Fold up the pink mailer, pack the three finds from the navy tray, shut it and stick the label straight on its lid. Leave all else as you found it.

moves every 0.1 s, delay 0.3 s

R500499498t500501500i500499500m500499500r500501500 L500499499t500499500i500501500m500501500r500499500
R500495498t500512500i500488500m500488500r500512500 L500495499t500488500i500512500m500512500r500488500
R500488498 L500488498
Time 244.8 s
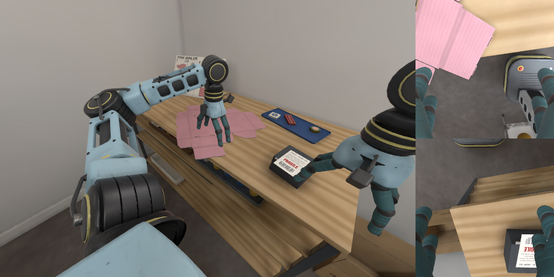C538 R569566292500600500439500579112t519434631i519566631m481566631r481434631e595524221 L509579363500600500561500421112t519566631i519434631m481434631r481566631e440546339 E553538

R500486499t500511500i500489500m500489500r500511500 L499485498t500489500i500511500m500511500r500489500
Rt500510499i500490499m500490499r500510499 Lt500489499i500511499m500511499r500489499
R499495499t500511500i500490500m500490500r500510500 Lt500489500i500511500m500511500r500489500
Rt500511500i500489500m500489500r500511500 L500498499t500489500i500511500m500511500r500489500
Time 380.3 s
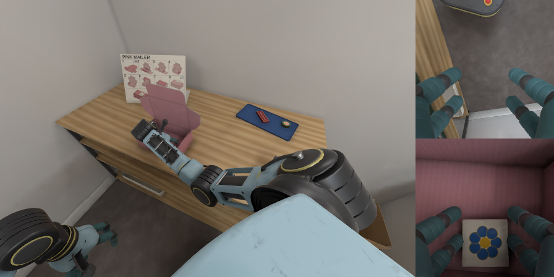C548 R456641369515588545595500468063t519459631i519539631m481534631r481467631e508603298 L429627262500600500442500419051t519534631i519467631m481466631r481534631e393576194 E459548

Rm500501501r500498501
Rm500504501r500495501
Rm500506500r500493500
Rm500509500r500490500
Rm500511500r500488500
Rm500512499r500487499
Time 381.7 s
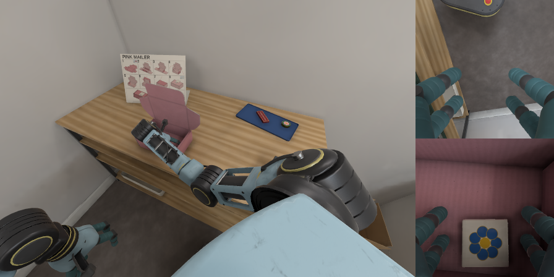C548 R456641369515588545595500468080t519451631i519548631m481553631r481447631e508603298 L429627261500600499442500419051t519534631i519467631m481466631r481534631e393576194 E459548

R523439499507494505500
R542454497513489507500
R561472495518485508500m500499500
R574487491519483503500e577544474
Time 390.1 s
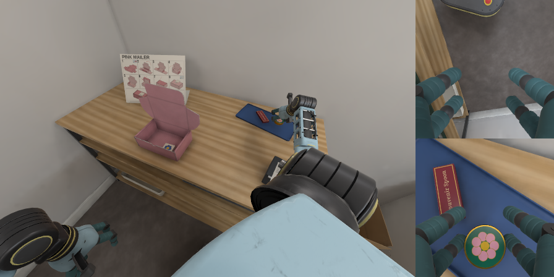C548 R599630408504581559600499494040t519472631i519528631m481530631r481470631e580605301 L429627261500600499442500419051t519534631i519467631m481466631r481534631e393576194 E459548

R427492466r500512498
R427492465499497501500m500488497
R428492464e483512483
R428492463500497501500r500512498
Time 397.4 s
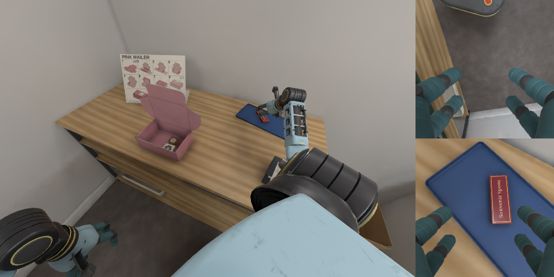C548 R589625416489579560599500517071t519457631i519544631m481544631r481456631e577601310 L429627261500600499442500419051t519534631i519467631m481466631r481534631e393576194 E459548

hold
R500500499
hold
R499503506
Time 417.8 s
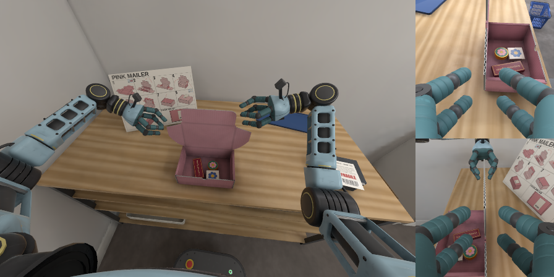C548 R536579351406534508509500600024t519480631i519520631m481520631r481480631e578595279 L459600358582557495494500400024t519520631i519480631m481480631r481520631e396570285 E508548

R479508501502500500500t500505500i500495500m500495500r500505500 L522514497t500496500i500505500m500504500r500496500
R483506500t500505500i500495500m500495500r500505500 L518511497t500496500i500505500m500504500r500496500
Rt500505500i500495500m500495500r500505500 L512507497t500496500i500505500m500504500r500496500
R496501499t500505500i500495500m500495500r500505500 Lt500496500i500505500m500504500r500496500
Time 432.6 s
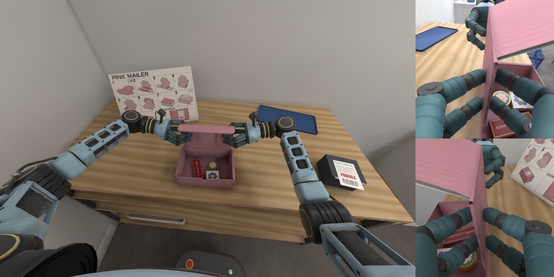C548 R523607352404526504506504600004t518483629i519504627m481507628r481488630e578601273 L486607354596526494495496400004t519516629i519495627m481492628r481511629e403583286 E508548

R501499498t500508497i500487493m500484492r500519490 Li500514493m500516491r500480490
R501498497502500500500i500486493m500483491r500520490 L501499497502500500500t500492497i500515492m500518491r500479489
R500498493507500500500t500509497i500485492m500482490r500521489 L501499493507500499500t500491497i500516491m500519490r500478488
R500499488513500500500t500510496i500484491m500481489r500523488 L501500488513500499500t500491496i500516490m500520489r500477487
R500501484519500500500i500483490m500480489r500524487 L501501484519500499500t500490496i500517489m500520488r500476486
R499502481523500499500t500511495i500482489m500479488r500525486 L500502481523500499500t500489495i500519488m500521487r500475485
R499504478527500499500t500512495i500481488m500478487r500526485 L500504479527500499500m500522486r500474484
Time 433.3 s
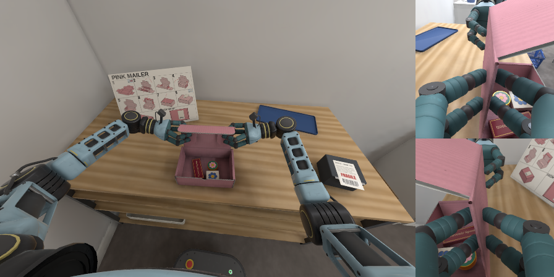C548 R523607350404526506506498600003t518484629i519503628m481506628r481489630e579603270 L486607352597526495495502400003t518515629i519496627m481493628r481510629e402584284 E508548

R499506477529500499500i500480487m500477486r500527484 L500506478529500499500t500488495i500521487m500523486r500472483
R499508478529499499500t500513495i500479486m500476485r500528483 L500508478529500499500i500522485m500524484r500471482
R499509479528499499500 L500509479528500499500t500487494m500525484r500470481
R499509482526499499500t500514494i500478485m500475484r500529482 L500510481526500499500t500486494i500523484m500526483r500470480e492504480
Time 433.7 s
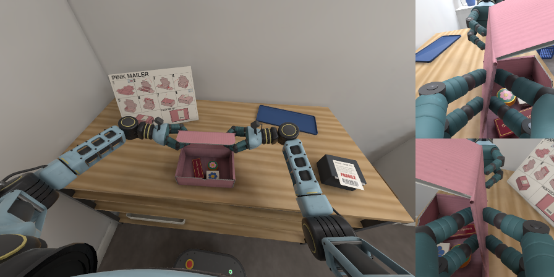C548 R523608345404525512506475597002t518485629i519503628m481506628r481489630e580609262 L486608347597525501495525403002t518515628i519496627m481493628r481510629e397584277 E508548

R500509485523500499500t500513494m500476484 L500509485523500499500t500485493i500524483m500527482r500469479e494504484
R500506490 L500506490i500525482m500528481r500468478
R500503494508500500500t500512495i500479487m500477486r500528484 Lt500484493i500526481m500528480r500467477
Rt500514494i500477484m500474483r500530481 L501501497503500500500t500484492i500527480m500529479r500466476
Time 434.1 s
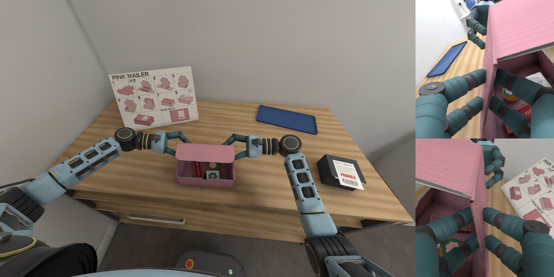C548 R522611339404522519505446584002t518485629i519503628m481506628r481489630e580614253 L485611341597522509496553416002t518515628i519496627m481493628r481510629e394586270 E508548

Rt500517492i500473480m500471479r500534477 L501500499t500483492i500528479m500530478r500465475
Rt500518491i500472478m500469477r500535475 Lt500482491i500528478m500531477r500464474
Rt500517492i500473480m500471479r500533477 Lt500484493i500526481m500529480r500467477
R501499499t500508497i500487492m500486492r500517492 L500499499t500493497i500513493m500514493r500483492
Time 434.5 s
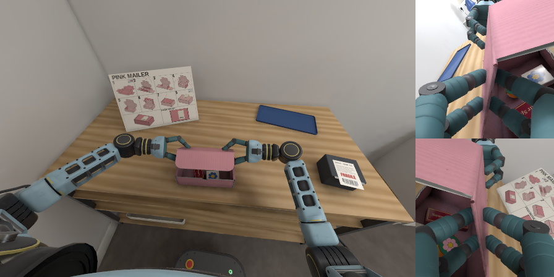C548 R522612338405520522505438579002t518485629i519503628m481506628r481489630e579615250 L485612340597521511496561421002t518515628i519496627m481493628r481510629e393586269 E508548

R502499500t500499500i500501500m500501500r500499500 L499499500t500501500i500499500m500499500r500501500
R505499499t500497500i500503500m500503500r500497500 L497499500t500503500i500497500m500497500r500503500
R508500498t500496500i500504500m500504500r500496500 L494500499t500503500i500497500m500497500r500503500
R512501496 L490501497
R514501495t500498500 L486501496
R513501496t500499500 L488501497i500503498
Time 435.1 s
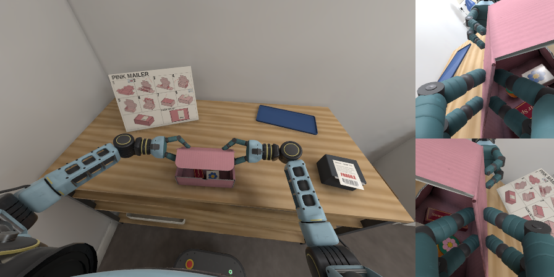C548 R523612338404520521504438579008t518483629i519507629m481508629r481486630e580614250 L485612340597521511496561421008t518517628i519492628m481491628r481514630e393586269 E508548

Ri500497498 L492501498i500504498r500498499
R504500498i500496498 Li500505498m500501499
Ri500495498 Li500506497r500498499
Rt500502500i500494498 Li500507497r500498499
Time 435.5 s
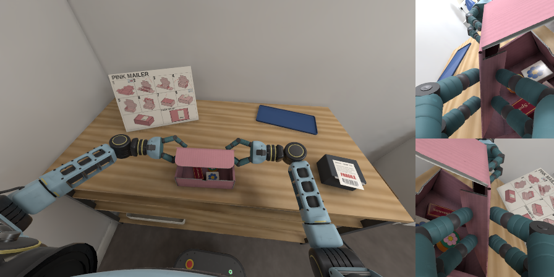C548 R527612337404520521505438578016t518479629i519511629m481512629r481484630e581614250 L481612339597521511496562421014t518519628i519489629m481489629r481515630e392585267 E508548

Lm500502499
Rt500494501i500509500m500512501r500491501 Lt500507501i500493499m500489500r500510500
Rt500491501i500514500m500516501r500490500 Lt500511502i500488500m500485501r500513500
Rt501489502i500517501m500515502r500490501 Lt500513502i500484501m500484502r500513501
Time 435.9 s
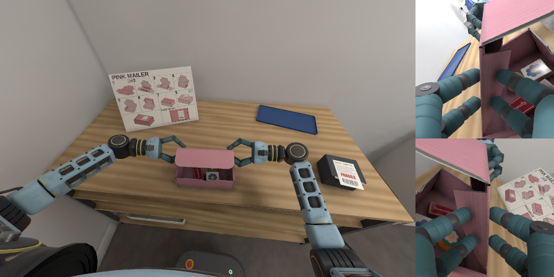C548 R527613337404520521504438578016t518479629i519511629m481512629r481484630e581614249 L480613339597521511496562421014t518519628i519490629m481489628r481514630e391585267 E508548

Rt501490501i500514501m500508501 Lt500511502i500486501m500491502r500507501
Ri500511501 Lt500505501i500491501
Rt500499500i500503501m500499500r500501500 Lt500497500i500503501m500504500r500496500
Rt500509499i500489499m500490498r500510498 Lt500485497i500520496m500518495r500482495
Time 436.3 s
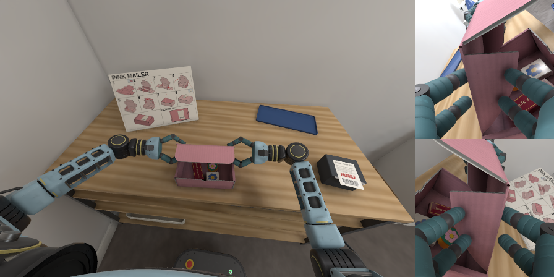C548 R527613337404520521504438579042t519468631i519526630m481526631r481474631e582614249 L480613339597521511496562421041t518532631i519475629m481474630r481526630e391585267 E508548

Rt500511499i500485498m500489498r500511497 Lt500475493i500536487m500532487r500468487
Rt500510498i500486497m500489497r500511497 Lt500473490i500540480m500535481r500465481
Rt500506499i500493499m500495499r500506499 Lt500488496i500523490m500518492r500483492
Rt500505500i500496500m500496500r500504500 Lt500499501i500508498m500506499r500490497
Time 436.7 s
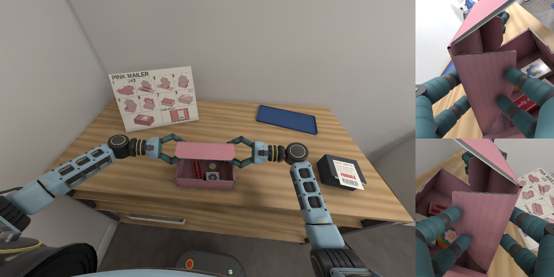C548 R527613337404520521504438578031t519473630i519521630m481519629r481482629e582614249 L480613339597521511496562421012t518517627i519488627m481490626r481511626e391585267 E508548

Lt500504504i500501502m500500503r500496501
Rt500502501i500500501m500499501r500500501 Lt500506504i500496503m500495504r500501502
Rt500502500i500499501m500498500r500500501 Lt500507503i500494503m500494504r500503502
Rr500501501 Lt500506502i500486504m500486504r500511503
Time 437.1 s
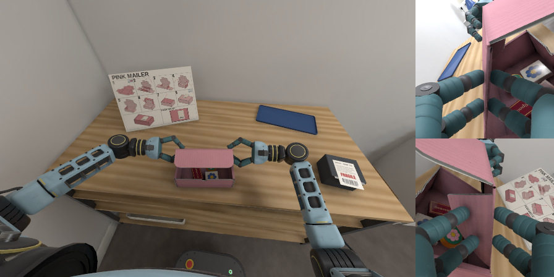C548 R527613337404520521504438578023t519477630i519516629m481516629r481486629e582614250 L480612339597521511496561421003t518513627i519493626m481493625r481510627e391584267 E508548

Rt500502500i500498500 Lt500510502i500479504m500479504r500519504
Rm500498500r500501500 Li500482502m500483502r500520502
Rt499500500i500499500m500499500r500499500 Lt500508501i500491501m500491501r500511501
Lt500505500m500498500r500502500
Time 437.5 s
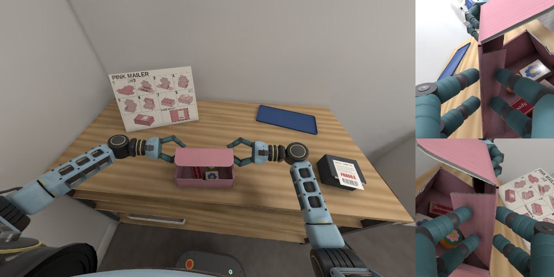C548 R527612337404520521505438578022t519479631i519517630m481516630r481487630e582614250 L480613339597521511496561421029t518523631i519478631m481478631r481522631e391585267 E508548

Rt500499500i500499500m500499500 Lt500510500i500495500m500495500r500503500
Rt501500500i500499500m500499500r500501500 Lt500509500
Rt501498500i500502500m500502500r500499500 Lt500508500
Rt500496500i500504500m500504500r500496500
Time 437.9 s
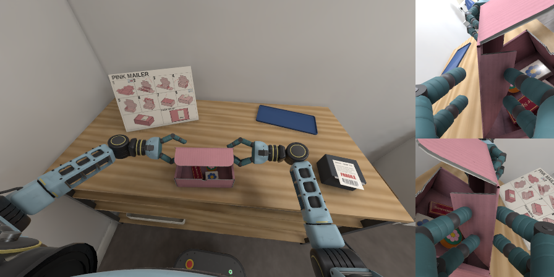C548 R527612337404520521505438578023t518478631i519518631m481517630r481486630e582614249 L480613339597521511496562421046t518533631i519470631m481471631r481530631e391585267 E508548

Rt500489500i500512500m500513500r500485501
Rt500485500i500516500m500517500r500483501 Lt501499500
Rt500486500i500515499m500514500r500485501 Lt501498500
Rt500494500i500511499m500507500 Lt500497500
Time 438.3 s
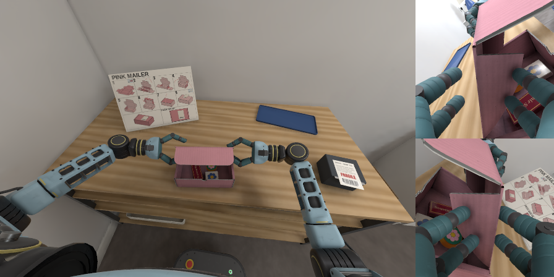C548 R527613337404520521504438578033t519474631i519523631m481522631r481482630e582614249 L480613339597521511496562421055t518538631i519467631m481468631r481532631e391585267 E508548

Rt499500500i500507499m500501500 Lt500496500
Rt500503500i500497500m500496500r500505499
Rt500510499i500482498m500484497r500517496
Rt500518497i500469494m500473493r500528491 Lt500498500
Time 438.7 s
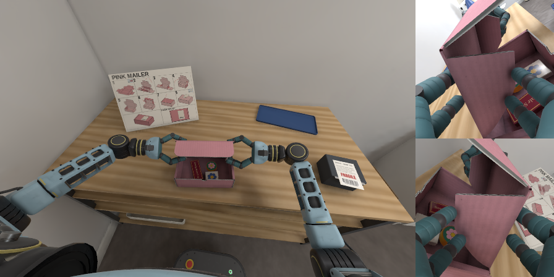C548 R527613337404520521504438579060t519462631i519539630m481534631r481468631e582614249 L480613339597521511496562421052t519536631i519467631m481468631r481532631e392585267 E508548

Rt500519496i500467492m500472491r500528490
Rt500507499i500484497m500487497r500511497 Lt499498500
Rt500505500i500491499m500493499r500505501
Rt500486503i500521504m500524505r500471506
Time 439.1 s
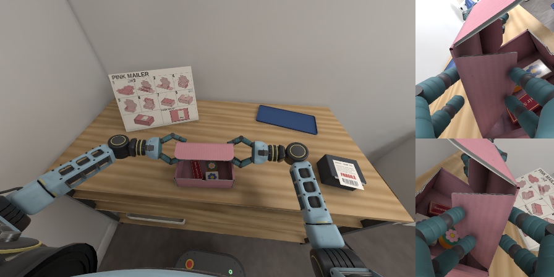C548 R527612337404520521504438578025t519478628i519519628m481515627r481490625e582614249 L480613339597521511496562421051t519534631i519467631m481468631r481532631e392585267 E508548

Rt500487503i500525504m500529505r500466506
Ri500526503m500529503r500466504
Ri500518501m500510501r500489501
Ri500502500m500499500r500502500 Lt501500500i500501500
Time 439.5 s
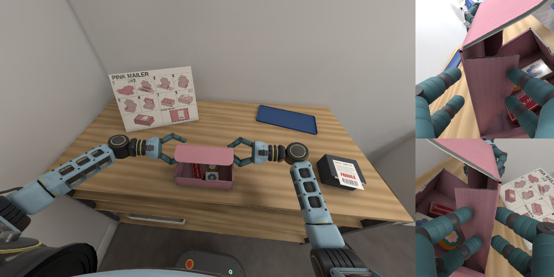C548 R527613337404520521504438579039t519472630i519528631m481526631r481475630e582614249 L480613339597521511496562421050t518533631i519467631m481468631r481532631e391585267 E508548

R502499499i500494500m500494500 L499499498
R508500498r500505500 L493500498
R516500497i500494500 L485500498t500501500
R524501496 L477500499i500502499
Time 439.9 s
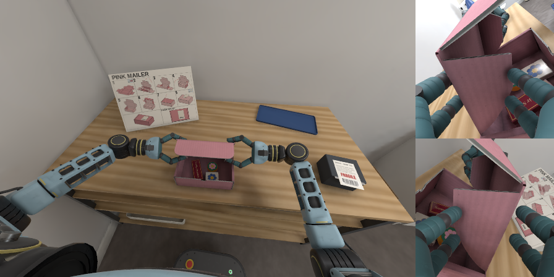C548 R527613337404520521504438579056t519467631i519539632m481536632r481464631e582614249 L480613339597521511496562421050t519532631i519466631m481468631r481532631e391585267 E508548

R528500497 L473500500
R531500497 L471499500e497499493
R530499498 L471499501i500502500e499502492
R522499498 L479499500i500501500
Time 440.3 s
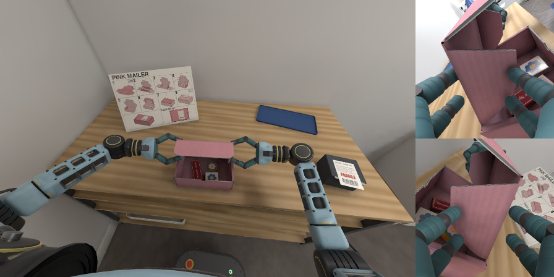C548 R533613336404520521505438578050t519467631i519534632m481533631r481466631e584614249 L474613339597521511496561421051t519533631i519466631m481468631r481532631e390583265 E508548

L488500499i500500501
R505500499 L496500499i500499500
L499500499500501500500
hold
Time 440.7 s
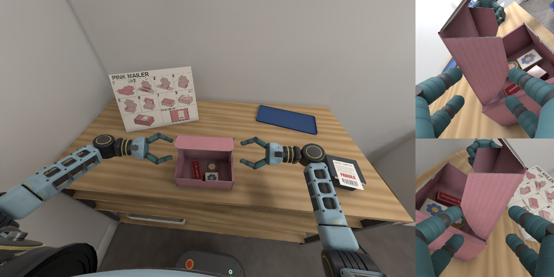C548 R541613336404520521505438578050t519467631i519534632m481533631r481466631e587613248 L466613340597521511496562421049t519533631i519468631m481468631r481532631e389583263 E508548

hold
L501499499
R506495498503495497500t500497500i500502500m500503500r500497500 L497500497495500498500t500505500i500495500m500494500r500506500
R516489498510485493500 L491501494486502494500e505510500
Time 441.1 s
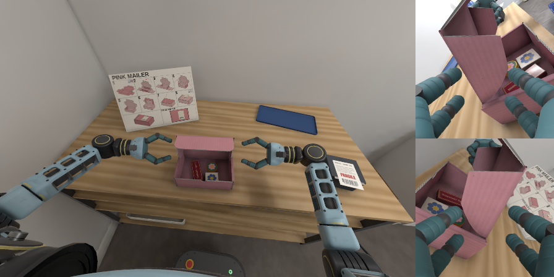C548 R541613336404520521504438578050t519467631i519534632m481533631r481466631e587613248 L466613340597521510495561421050t519533631i519467631m481468631r481532631e389583263 E508548

R518481501518475488500t500497500 L491505492475503490500m500495500e511518501
R512476505526467484500 L498509490466505487500e518526505
R500472508531463483500 L508514490460506487500e521526509
R491471509534460482500e509451557 L515517489457506487500e525529509
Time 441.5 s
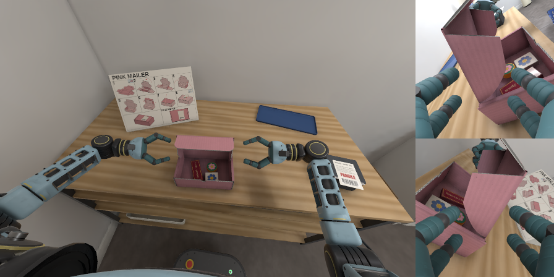C548 R545610336404526508486430570054t519464631i519535632m481536631r481464631e590609254 L464614338599515506498548412059t519538631i519463631m481463631r481538631e390585263 E508548

R484471508535460482500e510444553 L516514491464505490500e522524507
R480471507535460481500e508440548 L511509493477503494500e515515504
R476472506534461481500e499441543 L506503496489501497500
R472473506534461480500e491442539
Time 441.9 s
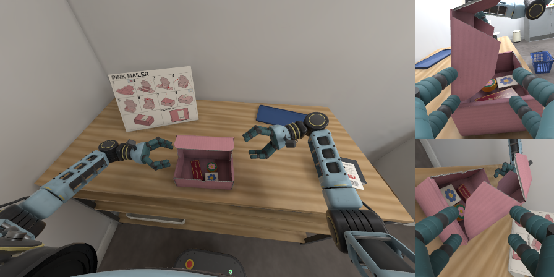C548 R542601338414547481449418525055t519464631i519535632m481536631r481464631e594595272 L468618335600502496495506400059t519538631i519462631m481462631r481538631e397594265 E508548

R468475505534460480500e485442535
R465476503533460480500e479445531
R462478500532459480500e473450526
R458480498531459480500e468451523
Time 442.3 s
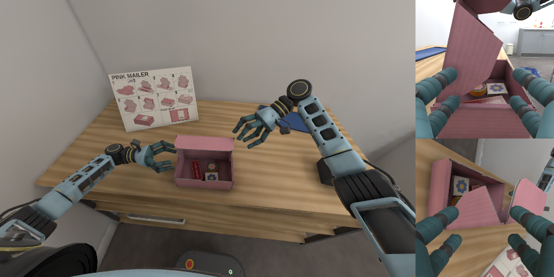C548 R535594340435570471434429475055t519464631i519535632m481536631r481464631e592576285 L468619335600500495495500400059t519538631i519462631m481462631r481538631e399596265 E508548

R455482496530458479500e464454518
R452484493529457479500e458460515
R448487490527455480500e454466511
R444490487525454481500e451465507
